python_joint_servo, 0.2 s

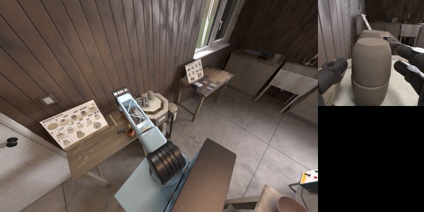R joints 17 82 -1 68 86 -86 61, 736 -508 171, -21 -98 0, -98 21 -1, 82, tips 0 -54 176, 30 51 178, 0 52 178, -30 124 157. Torso joints 679. Base. Head -52 46. Camera -10 139 1031, 42 -55 -72, -79 -61 0
arm.servo_j([0.297, 1.429, -0.025, 1.185, 1.501, -1.505, 1.062])
arm.gripper.move(0.082)
arm.move_thumb(0.000, -0.054, 0.176)
arm.move_index(0.030, 0.051, 0.178)
arm.move_middle(0.000, 0.052, 0.178)
arm.move_ring(-0.030, 0.124, 0.157)
torso.move(0.679)
base.move(0.000, 0.000, 0.000)
head.move(-0.913, 0.803)

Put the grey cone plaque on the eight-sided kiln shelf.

arm.servo_j([0.272, 1.385, -0.011, 1.231, 1.517, -1.530, 1.062])
arm.gripper.move(0.083)
arm.move_index(0.030, 0.052, 0.178)
